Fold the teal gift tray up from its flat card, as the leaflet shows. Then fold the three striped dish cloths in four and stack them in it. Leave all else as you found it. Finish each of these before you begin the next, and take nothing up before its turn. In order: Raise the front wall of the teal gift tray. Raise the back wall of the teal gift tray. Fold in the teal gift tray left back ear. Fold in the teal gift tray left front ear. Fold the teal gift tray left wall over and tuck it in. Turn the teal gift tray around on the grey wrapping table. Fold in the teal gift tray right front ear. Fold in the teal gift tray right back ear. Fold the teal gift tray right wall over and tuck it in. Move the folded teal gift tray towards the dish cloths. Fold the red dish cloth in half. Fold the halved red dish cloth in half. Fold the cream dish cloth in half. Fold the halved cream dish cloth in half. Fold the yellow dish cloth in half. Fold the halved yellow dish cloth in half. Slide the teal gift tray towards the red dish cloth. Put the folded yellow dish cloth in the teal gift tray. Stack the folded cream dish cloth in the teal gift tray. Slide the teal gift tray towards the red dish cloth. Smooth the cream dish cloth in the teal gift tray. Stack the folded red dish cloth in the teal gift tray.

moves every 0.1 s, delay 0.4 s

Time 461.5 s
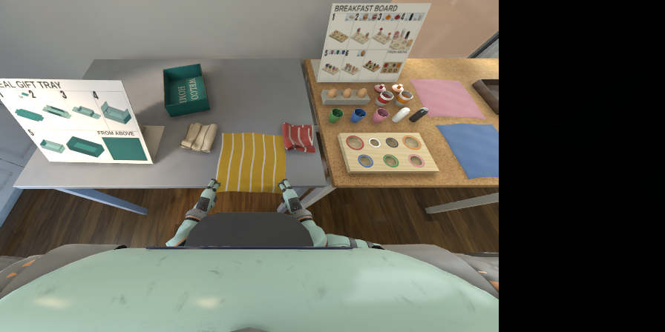C565 R530647293488584554482445581038t513514604i518565605m503565605e610605233 L470647294512584554481555419038t513486605i517435605m503435605e433606186 E500560

R499503502501500500500 L499503502501500500500
R500502502 L499502502
R500502502 L500502502
hold
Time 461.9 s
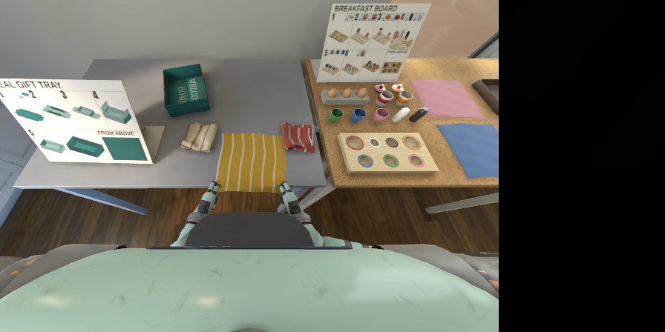C564 R530651294486579560483439577038t513514604i518565605m503565605e608606232 L470651294514579560482561423038t513486605i517435605m503435605e439606185 E500560

hold
hold
hold
R499499501
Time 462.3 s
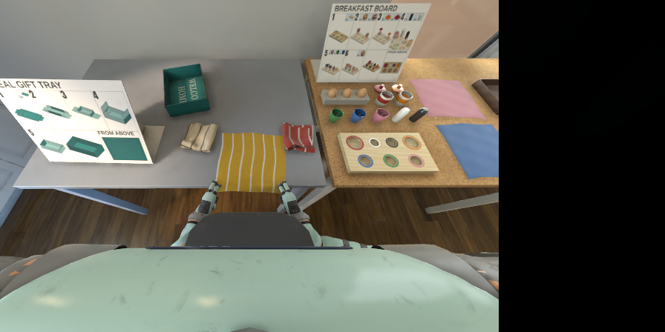C564 R530652294486579560483438577038t513514604i518565605m503565605e608607233 L470652295514579560482562423038t513486605i517435605m503435605e440607185 E500560

R499500502 L498500502
R499500502
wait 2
R501496498t500503500i500498500m500498500 L501496499t500497500i500502500m500502500
R501494497t500505500m500499500 L502493499t500494500i500503500
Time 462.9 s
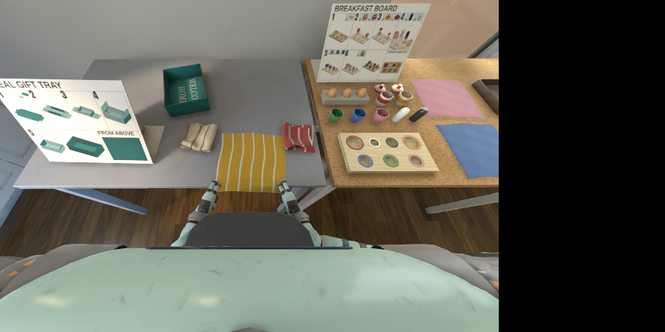C564 R530652295486579560483438577038t513514604i518565605m503565605e608607233 L470652295514579560482562423038t513486605i517435605m503435605e440607186 E500560

R500495499t501515497i500491498m500495499 L501493501500500499500t501484497i500510499m500505499
R499496501t500504500i500496500m500496500 L501496502t500496500i500504500m500504500
R499497502t500503500i500496500m500495500 L501497503t500497500i500505500m500505500
R499497503t500500501i500498501m500496500 L500497503t499500501i500504500m500504500
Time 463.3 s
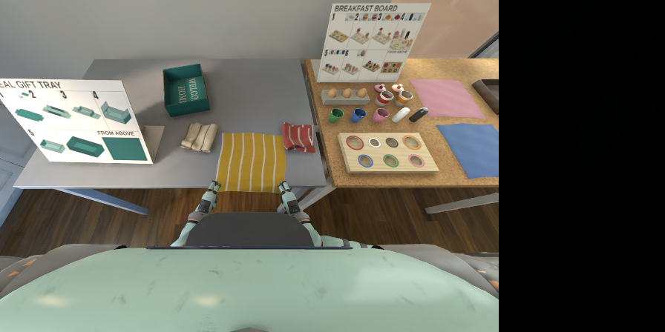C564 R530651294486579560483438577035t513516604i517563605m503564605e608606232 L470651295514579560482562423034t513484605i517437605m503436605e440606185 E500560

R499497503i500496500m500495500 L500497503t500497500i500505500m500505500
R499497503t500503500i500496500m500495500 L500497503i500505500m500505500
R499497503t500503500i500495500m500496500 L500497502t500496500i500504500m500505500
R499497502t500503500i500496500m500495500 L500497502i500505500m500505500
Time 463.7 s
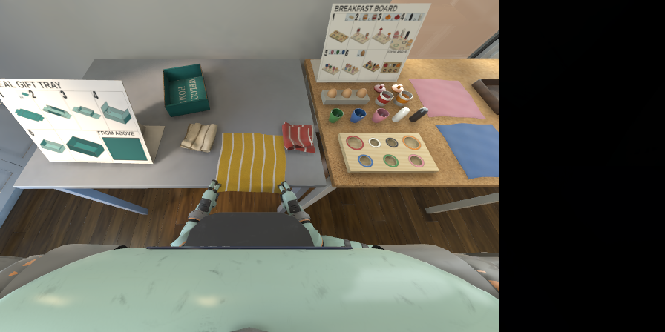C564 R530650295486579560483438577024t513522604i517558605m504559605e608606233 L471650296514579560482562423022t513477604i517443605m503441605e439607186 E500560

R499497502t500503500i500496500m500495500 L500497503t500497500i500504500m500505500
R499497502t500503500i500495500m500495500 L500497503t500496500i500505500m500505500
R499497502t500503500m500495500 L500498502t500496500i500505500m500505500
R499497502t499503500i500495500m500495500e501499506 L500498501t500496500i500505500m500505500
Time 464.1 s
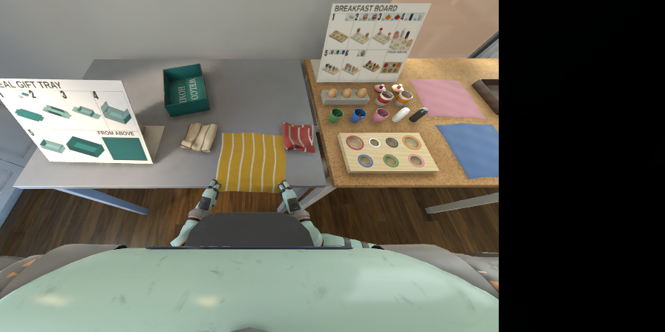C564 R530649296486579560483438577016t513525604i517553605m504554605e608606233 L471649297514579560482562423013t513473604i517449605m503447605e438607187 E500560

Rt499504500i500495500m500495500e501499505 L500498501t500496500i500505500m500505500
Ri500495500m500495500 Lt500496500m500505500
Rt500504500i500495500 Lt500496500m500503500
Rt500504500 Lt500492497i500507497m500503498
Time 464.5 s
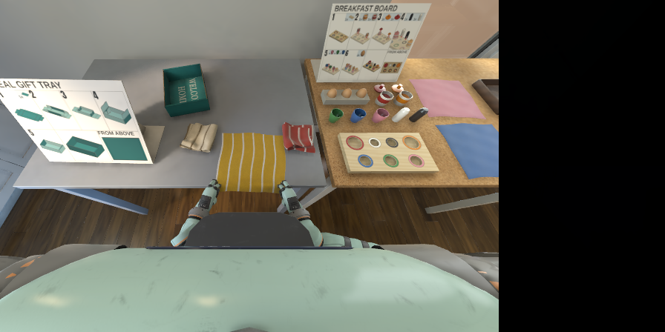C564 R529649297486579560483438577007t513529604i517548605m504548605e608606234 L471649298514579560482562423003t513469604i517454606m503453605e438608187 E500560

Rt500504500 Lt502482493i499514494m501506497
Rt500502499i500497499m500499499 Lt504472485i497521489m501509495
Rt502512495i499490496m500495498 Lt505470482i498523487m501510494
Rt502516493i499488495m500494497 Li499523487
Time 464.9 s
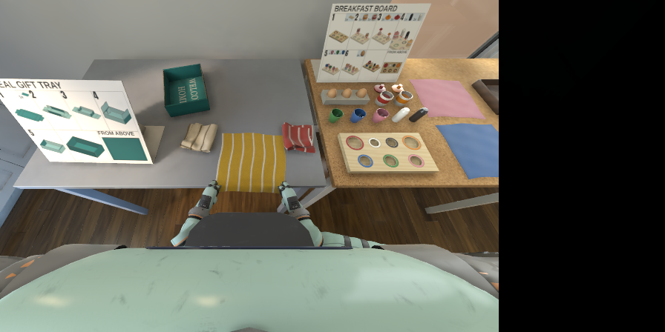C564 R529648297486579560483438577000t512533604i518543606m504542605e608606235 L471648298514579560482562423000t513466605i518457606m503458605e438608188 E500560

Rt501507498i499495498m500498499 Li498520488m499508495
Rt501502500i499498499m500501500 Lt504480489i499514493m500506497
R500498501499500499500 L500498500499500500500t503488494i500507497m500503499
R500496502496500498500i500498499 L500496501496500501500t501496497i501502499m499500500
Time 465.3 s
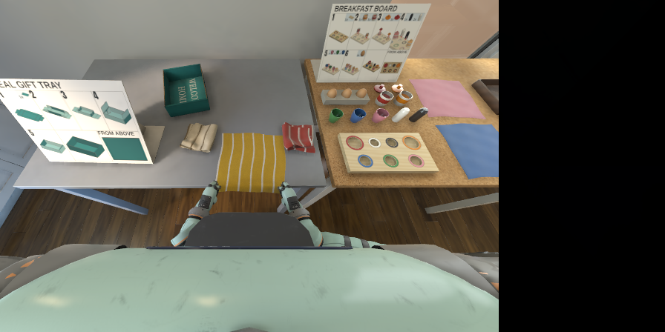C564 R529648297486579560483438577000t512535604i518541605m503540604e608606235 L471648298514579560482562423000t512461603i518460605m504460604e438608188 E500560

R499493502493500498500t501503499m500499500 L500493503493500502500t501503500i501498500m501498501
R498492502492500498500 L500492503492500502500i499496501
R498492503491499498500 L500492503491500502500e480506513
R499492504491499498500 L500492504491500502500e483507516
